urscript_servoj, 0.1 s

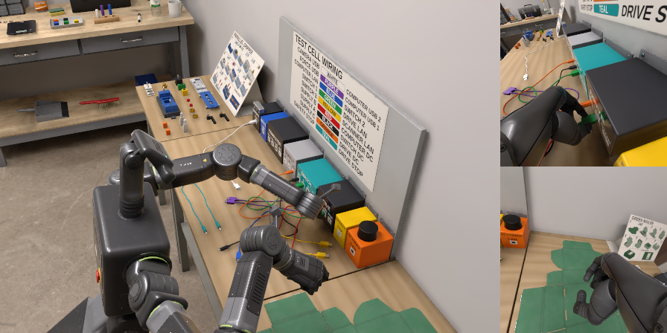R joints 152 76 -106 127 -94 91 -98, 418 -317 242, 13 22 -97, 87 -50 0, 8, tips 18 30 107, 18 64 108, 7 43 74, -10 41 66, -22 39 60. L joints 105 -1 -109 56 64 -100 157, 669 80 50, 47 4 -88, 4 -100 -3, 1, tips 15 -37 123, 15 -61 125, 7 -45 63, -10 -43 56, -22 -42 51. Torso joints 188. Base. Camera 15 -1017 1183, 28 76 -59, 94 -34 0
servoj([2.6469, 1.3329, -1.8575, 2.2121, -1.6401, 1.5893, -1.7035]) # right
rq_move(233) # right
set_thumb([0.018, 0.030, 0.107]) # right
set_index([0.018, 0.064, 0.108]) # right
set_middle([0.007, 0.043, 0.074]) # right
set_ring([-0.010, 0.041, 0.066]) # right
set_little([-0.022, 0.039, 0.060]) # right
servoj([1.8338, -0.0187, -1.8950, 0.9749, 1.1234, -1.7379, 2.7376]) # left
rq_move(252) # left
set_thumb([0.015, -0.037, 0.123]) # left
set_index([0.015, -0.061, 0.125]) # left
set_middle([0.007, -0.045, 0.063]) # left
set_ring([-0.010, -0.043, 0.056]) # left
set_little([-0.022, -0.042, 0.051]) # left
set_torso([0.188])
set_base([0.000, 0.000, 0.0000])

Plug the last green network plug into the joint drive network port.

servoj([2.6458, 1.3319, -1.8582, 2.2083, -1.6405, 1.5876, -1.7059]) # right
set_middle([0.007, 0.043, 0.075]) # right
set_ring([-0.010, 0.040, 0.065]) # right
set_little([-0.021, 0.039, 0.059]) # right
servoj([1.8131, -0.0721, -1.8886, 0.8560, 1.1084, -1.7214, 2.6980]) # left
rq_move(255) # left
set_thumb([0.022, -0.073, 0.104]) # left
set_index([0.024, -0.021, 0.102]) # left
set_middle([0.006, -0.045, 0.063]) # left
set_little([-0.021, -0.041, 0.051]) # left
set_base([0.000, 0.000, 0.0004])
